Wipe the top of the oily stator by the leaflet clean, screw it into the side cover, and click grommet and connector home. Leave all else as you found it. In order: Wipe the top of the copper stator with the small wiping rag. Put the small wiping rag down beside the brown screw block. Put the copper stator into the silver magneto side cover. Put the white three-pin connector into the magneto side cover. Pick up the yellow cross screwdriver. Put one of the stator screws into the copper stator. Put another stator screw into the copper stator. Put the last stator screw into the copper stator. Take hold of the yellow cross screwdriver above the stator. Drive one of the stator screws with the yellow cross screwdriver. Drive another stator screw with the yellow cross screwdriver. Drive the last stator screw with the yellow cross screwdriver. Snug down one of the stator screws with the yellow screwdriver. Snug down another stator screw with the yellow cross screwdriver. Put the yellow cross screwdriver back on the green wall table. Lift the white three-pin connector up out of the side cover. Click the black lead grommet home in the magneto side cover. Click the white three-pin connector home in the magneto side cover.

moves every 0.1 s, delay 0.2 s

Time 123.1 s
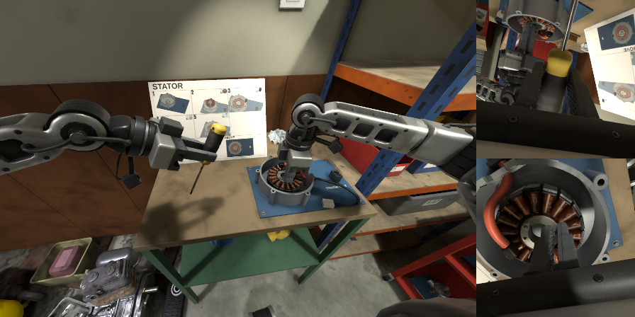C540 R537592332501600500481500402007e600543300 L483559324573555540452500588030e383533261 E486540

R498501500501557501500
R498501500501557501500e500498500
R498501501500557500500
R498501501500557500500
R498501501500557500500
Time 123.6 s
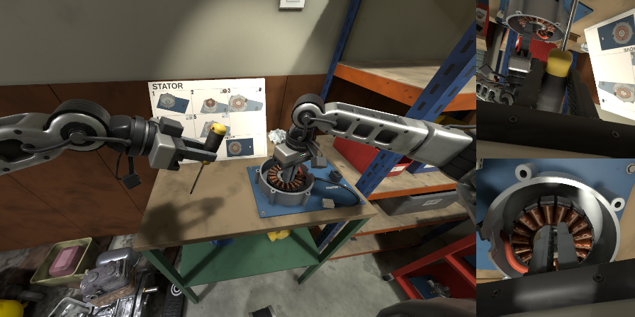C540 R536591332500600500406500466007e600543300 L483558324573555540452500588030e383533261 E486540

R498501502501557500500
R498501502501557500500
R498501502501557500500
R499501503500557500500
R499501503500556500500
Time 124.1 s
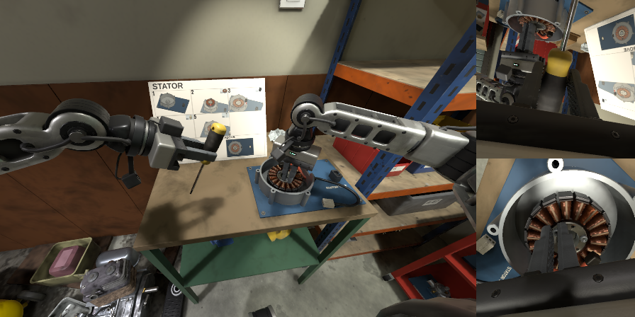C540 R536591332500600500423500564007e600544300 L483558324573555540452500588030e383533261 E486540

R499501503501557500500
R500501503501553500500e500499500
R500501502501534500500
R500501502
hold
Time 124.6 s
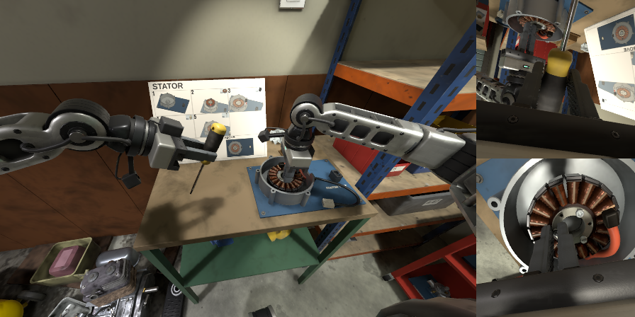C540 R536592333500600500510500600007e600546300 L483558324573555540452500588030e383533261 E486540

hold
R500501501500500500513
hold
hold
hold
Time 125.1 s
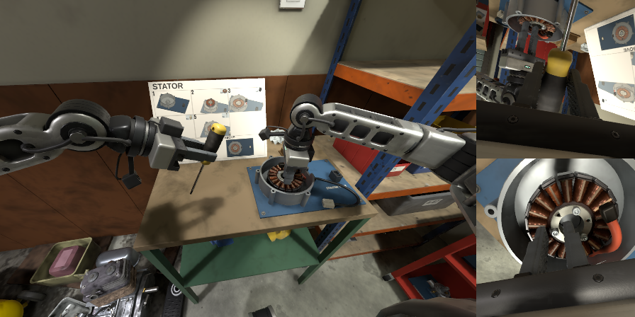C540 R536592333500600500515500599020e600545300 L483559324573555540452500588030e383533261 E486540

R500492500
R500479500
R499470500
R500470500
R500478500
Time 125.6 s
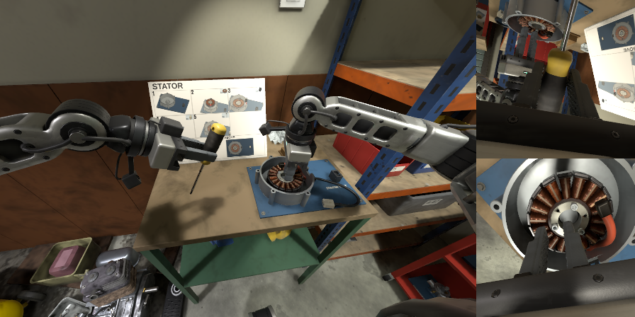C540 R536586333500600500515500599020e599544301 L483559324573555540452500588030e383533261 E486540

R500489500
hold
hold
hold
B500500495
B500500482
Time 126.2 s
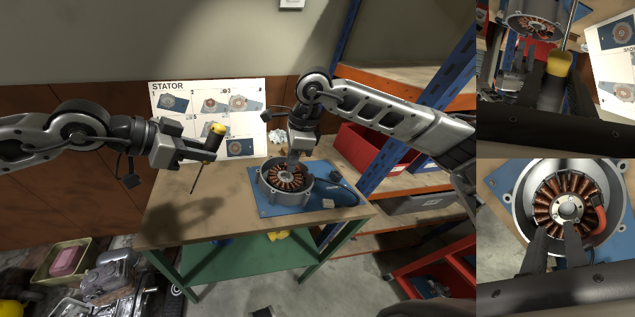C540 R535579333500600500515500599020e598541302 L483559324573555540452500588030e383533261 E486540

R501501500 B500500464
R502501500 L502500500 B500500449
B500500440
B500500441
B500500449
